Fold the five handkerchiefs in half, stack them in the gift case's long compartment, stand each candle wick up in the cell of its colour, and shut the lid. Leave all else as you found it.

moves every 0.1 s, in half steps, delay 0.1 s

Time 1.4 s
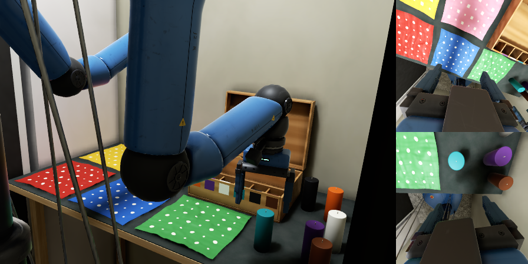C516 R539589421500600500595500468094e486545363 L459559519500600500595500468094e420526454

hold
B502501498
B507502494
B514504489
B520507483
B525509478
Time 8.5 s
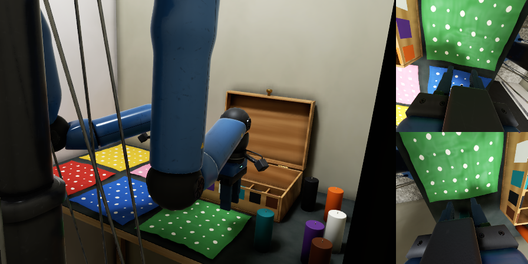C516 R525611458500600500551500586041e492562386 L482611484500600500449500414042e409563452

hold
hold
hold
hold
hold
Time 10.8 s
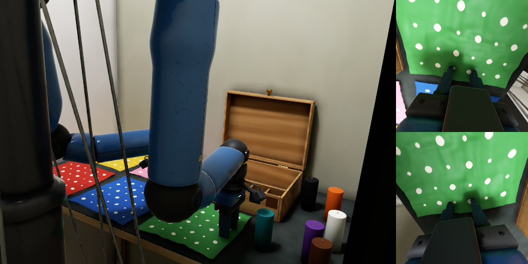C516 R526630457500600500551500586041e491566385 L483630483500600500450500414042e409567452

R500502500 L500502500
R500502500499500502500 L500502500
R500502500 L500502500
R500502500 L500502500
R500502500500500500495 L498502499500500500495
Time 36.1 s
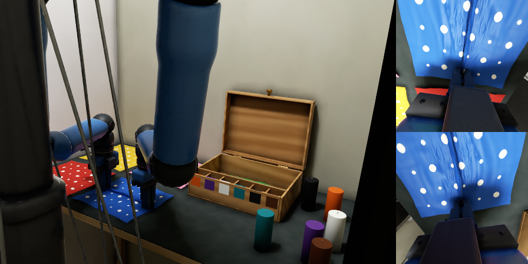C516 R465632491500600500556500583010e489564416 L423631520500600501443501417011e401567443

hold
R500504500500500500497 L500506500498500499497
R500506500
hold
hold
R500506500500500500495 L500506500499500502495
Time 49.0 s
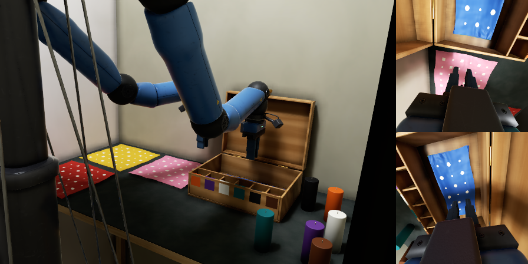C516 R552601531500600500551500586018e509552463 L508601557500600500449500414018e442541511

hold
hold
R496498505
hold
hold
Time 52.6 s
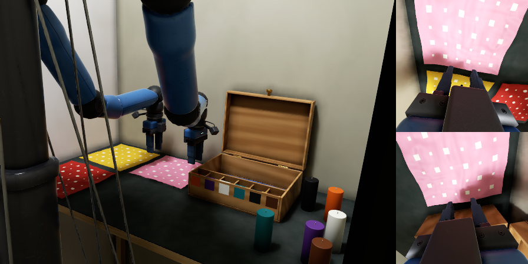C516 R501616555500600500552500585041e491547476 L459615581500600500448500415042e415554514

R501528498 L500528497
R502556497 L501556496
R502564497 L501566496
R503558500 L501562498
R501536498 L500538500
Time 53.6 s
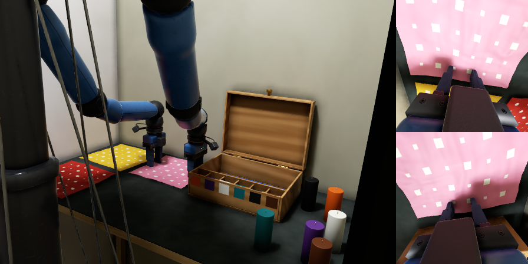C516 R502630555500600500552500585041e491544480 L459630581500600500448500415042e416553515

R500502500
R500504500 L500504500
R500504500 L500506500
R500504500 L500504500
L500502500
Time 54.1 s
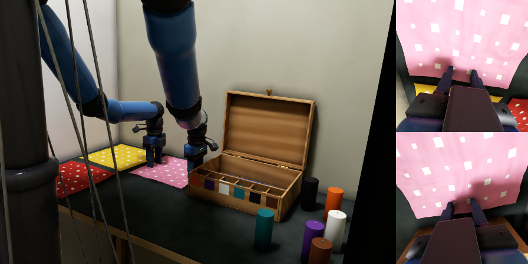C516 R502631554500600500552500585041e491544481 L459631581500600500448500415042e417553516

R500502500 L500502500
R500502500500502500495 L500504500500500500493
R500504500
R500504500500500500494
L500504500500500500504
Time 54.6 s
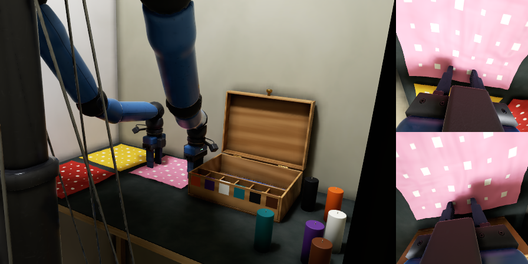C516 R502632555500600500553500585041e491543481 L459631581500600500448500415042e417553516

R500506500
hold
R501506498500500500495 L500506500499500502495
hold
R500504500 L498506499498500499494
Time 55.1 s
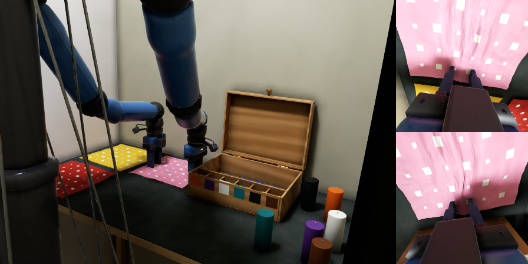C516 R502632555500600500553500585031e491543481 L459631581500600500448500415036e417553516

hold
R500506500502500501494 L500506497500500500494
hold
R501506498500500500500
hold
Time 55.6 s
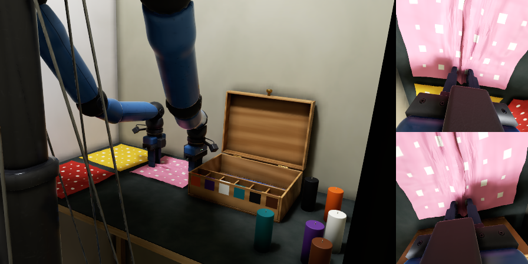C516 R502632555500600501553499585026e491543481 L459631581500600501448501415025e417553516

R501504498500500500494 L498506499497500500495
hold
R500506500
L498506499500500500500
R501506498500500500495 L498506499500500500494
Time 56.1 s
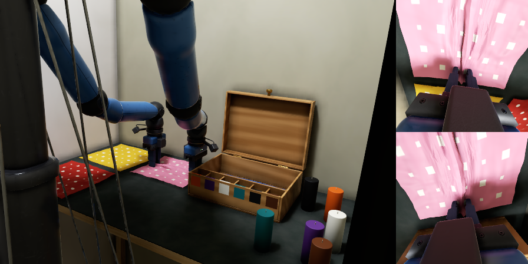C516 R502632555500600500553500585020e491543481 L459631581500600500448500415020e417553516

R501504498
L498508499
R500506500
R500506500500500500495 L498506499499500502495
hold
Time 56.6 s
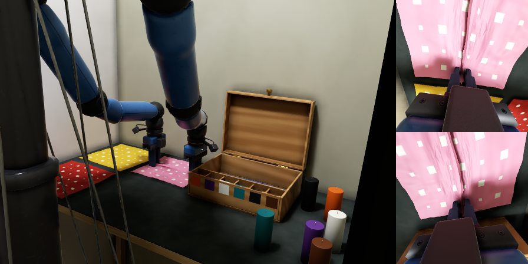C516 R502632554500600501553499585015e491543481 L459631581500600500448500415015e417553516

hold
L498508499
R501506498500500500496 L498508499500500500497
hold
R500504500
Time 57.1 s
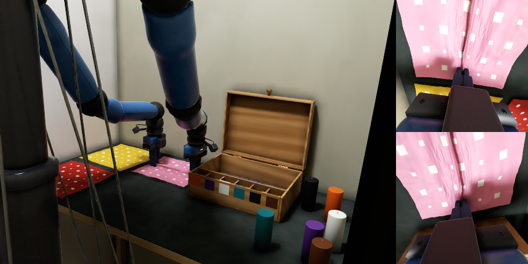C516 R502632554500600501553499585005e491544481 L459631581500600501448500415005e417553516

hold
R500506500499500502495 L500506497498500499495
hold
L498508499
L498508499499500502500
hold
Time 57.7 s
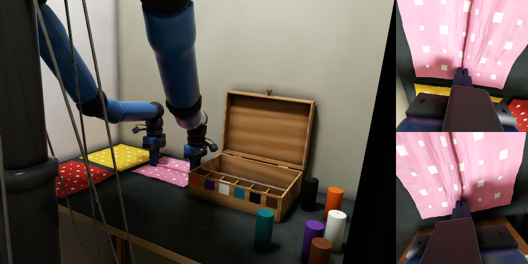C516 R502632554500600500553500585002e491543481 L459631581500600500448501415002e417553516

L498506499
hold
hold
R501490498 L498492499
R501472498 L498474499
R502450501500498500500 L500450500
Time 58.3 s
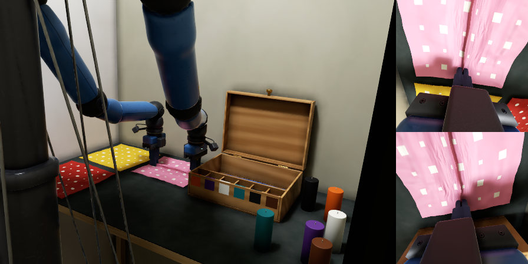C516 R502630554500600500553500585002e491544480 L459630581500600500448500415002e417553515

R500434500 L501434498
R500430497501500498500 L500430497
R498430499502500497500 L498430499501500498500
R500430500507498495500 L500430500507500495500
R502430501509498495500 L500430500509500495500
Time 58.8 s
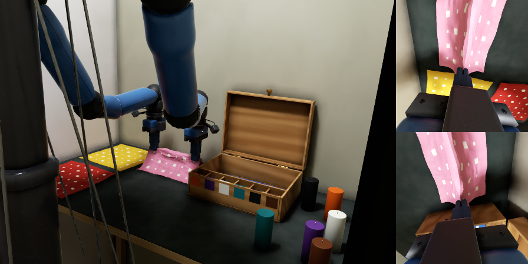C516 R502612554501600502552497585002e490549475 L459612581501600502448502415002e415555513

R500430500511500493500 L498432499509500495500
R500428500511500493500 L500430497511498493500
R504428498512498492500 L504426495512498492500
R511424496515498491500 L509424495515500491500
R519430492515498491500 L516430492516500492500
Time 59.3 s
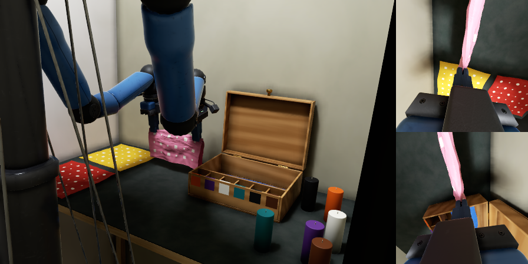C516 R503592554508599514550484585002e489552470 L459592580508599513449515415002e413557509

R527442488515500491500 L524442486515498491500
R535462485511500493500 L532462482511498493500
R542480480507500495500 L541480477507500495500
R552490473 L554488474504500498500
R562492467502500497500 L563492468504500498500
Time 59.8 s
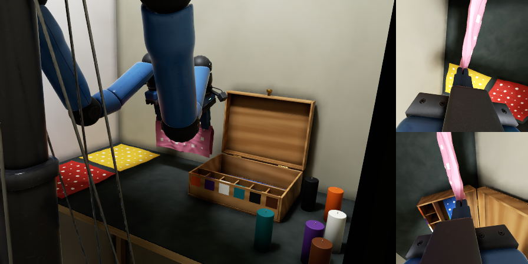C516 R512580550514596524549472583002e490555464 L468580575514596523451527417002e414558506

R570494463504500498500 L570494463504500498500
R571494462504500498500 L571494462504500498500
R568496462502500497500 L569494465504500498500
R566498465502500497500 L566498465502500497500
R565500467 L563500466
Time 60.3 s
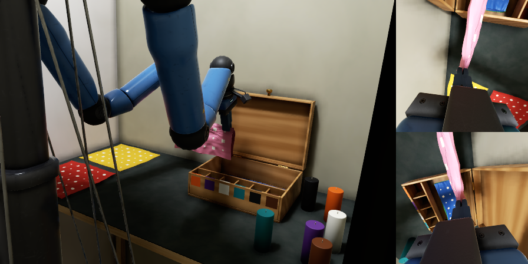C516 R531578540516595527548469582002e496558458 L487579565515595526452530418002e422556503

R565500470501500498500 L563500468
R565500470 L565500470501500498500
R565500470501500498500 L566500471
R566500471 L566500471
R567500474501502498500 L565500473501502498500
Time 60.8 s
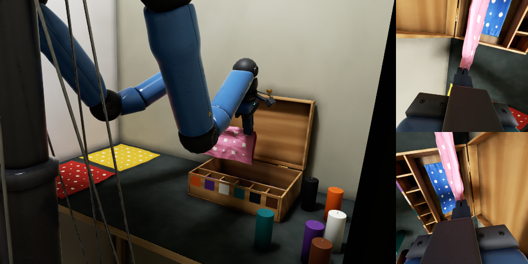C516 R549579531516595528547468582002e502559454 L505579557516595527452532418002e432553501

R565500475 L564500474
R564502477501500498500 L564500477501500498500
R566504481 L566502481
R570506486501500498500 L568506488501500498500
R569512496501500498500 L568512498
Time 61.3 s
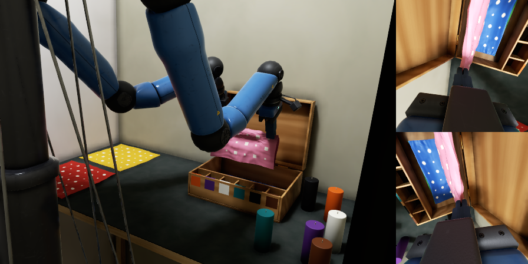C516 R567579525517594529547467581002e509557453 L524580551517595528452533419002e443545501

R563522507 L562522506501500498500
R543538516502500497500 L543538516
R521552522 L523554523502500497500
R508562519 L509564520
R504564514 L502566514
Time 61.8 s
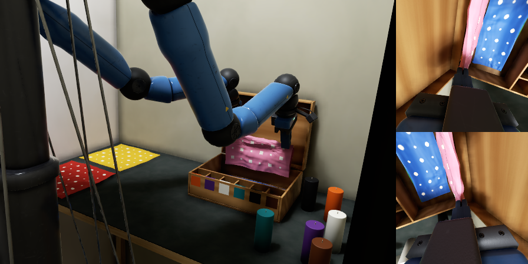C516 R580590529518594530547465581002e516554455 L537590554518594529452534419002e453535503

R502552507 L501554508
R500538503 L502538504
R500520500 L500520503
hold
hold
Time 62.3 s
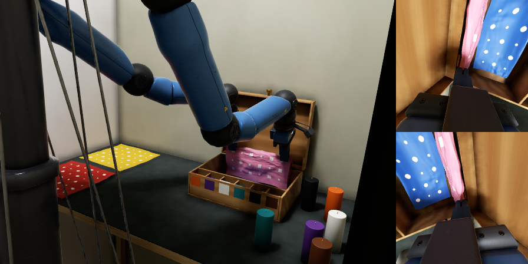C516 R580601530518594530547465581002e515554455 L537601555518594529452535419002e455533505

hold
hold
hold
L498500499502500501500
hold
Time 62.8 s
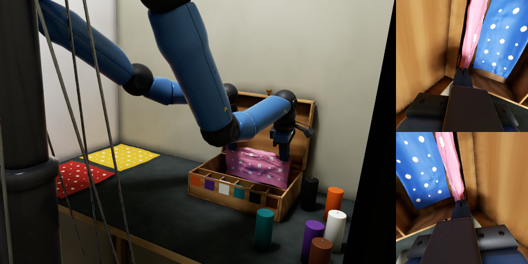C516 R580601530518594530547465581002e515554454 L537601556518594530452535419002e455533505

hold
L500498500
hold
hold
R498502496 L498500496
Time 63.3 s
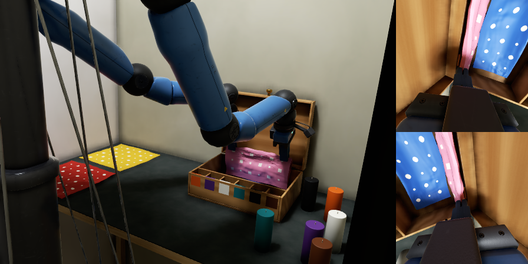C516 R580601530518594530547465581002e515554454 L537601555518594530452535419002e455533505

R493504489499500502500 L493502489499500502500
R489506481496502505500 L488506480495500503500
R486508473493502505500 L484510475493500505500
R482514471493500505500 L484512472493500505500
R484518472493500505500 L484516472493500505500
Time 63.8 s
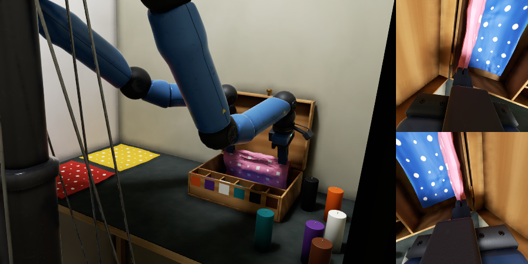C516 R577603526516595527549469582002e514555453 L534603551515595527451530418002e453535503

R484520472491500505500 L484520472492500504500
R486520473491500505500 L486520473492500504500
R486522476491500505500 L484522475491500505500
R486524476491500505500 L484524475491500505500
R486524476491500505500 L485526478491500505500
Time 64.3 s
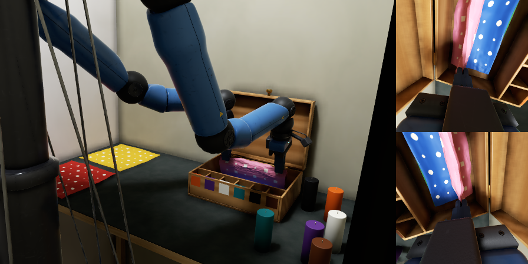C516 R573609518511598519550478584002e512557450 L530608544511598519450522416002e451538501

R486524476492500504500 L485526478491500505500
R487526477492500504500 L487524477491500505500
R487526477491500505500 L487526477491500505500
R487526477489500507500 L486524479491500505500
R486526479489500507500 L486526479489500507500
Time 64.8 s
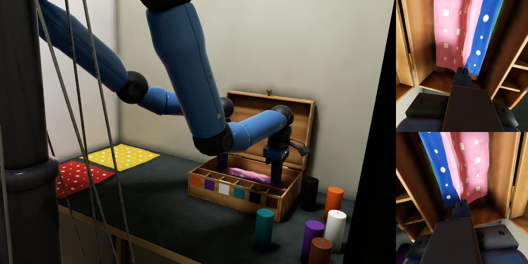C516 R570616512506599511551488585002e510558449 L526616537506599510449512415002e451538501

R486526479489500507500 L486526479489500507500
R487526477491500505500 L486526479489500507500
R488522480492500504500 L488522480491500505500
R491516485492500504500 L491516485495500503500
R495508491 L495508491
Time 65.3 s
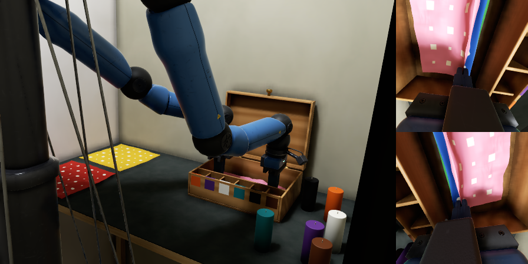C516 R566623506500600502551498586002e510558448 L523623532500600501449501414002e454535502

R498502496 L498502496499500502500
hold
hold
R500500500500500500516 L500498500500500500516
hold
hold
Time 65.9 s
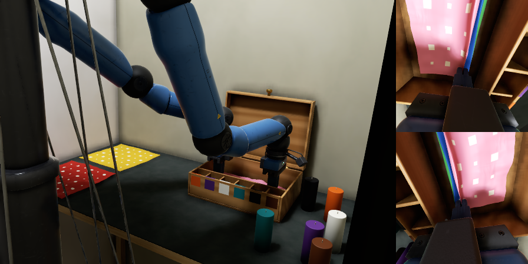C516 R566624506500600500551500586002e510558448 L523624531499600500449500414002e455534502

hold
hold
L500500500
hold
L498500499
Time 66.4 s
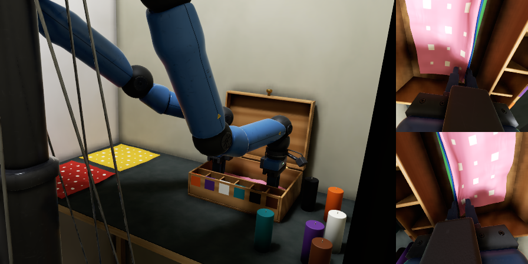C516 R566624506500600500551500586018e510558448 L523624531499600500449500414018e455534502

R497498498 L497500498
R497498495 L497500495
R497500495 L497498495
R497498495 L497496495
R497494495 L497496495
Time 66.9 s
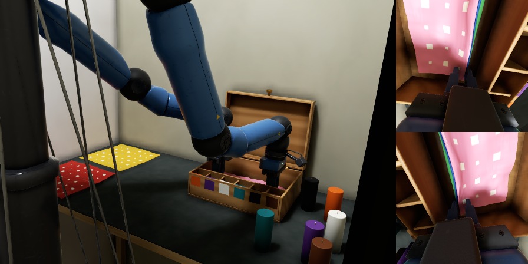C516 R565624505500600500551500586018e510559448 L522623530499600500449500414018e454536501

R500484497 L498484496
R500468500 L500468500
R500450503 L500450503
R500434503 L502436504
R500432503 L502434501
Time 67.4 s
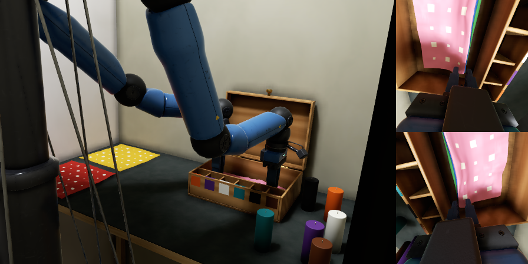C516 R565615505500600501551500586018e509559447 L522615530499600501449500414018e450540500

R502438501 L500438500
R500450500 L500450500
R500464500 L500464500
R500480500 L500480500
L500492500
